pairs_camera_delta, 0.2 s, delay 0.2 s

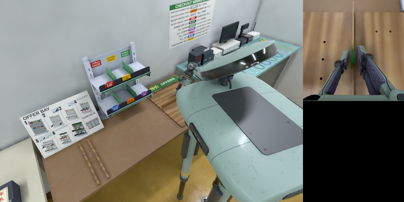R 222 -58 1411, -39 85 34, -59 -52 62, 21. Base. Camera 983, -5 -75 -66

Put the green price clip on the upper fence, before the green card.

position x=+1 y=+18 z=+16 rotation rx=+0.1 ry=+0.0 rz=+0.0 grip=-1 | base forward=+0 left=+0 turn_left=+0.0
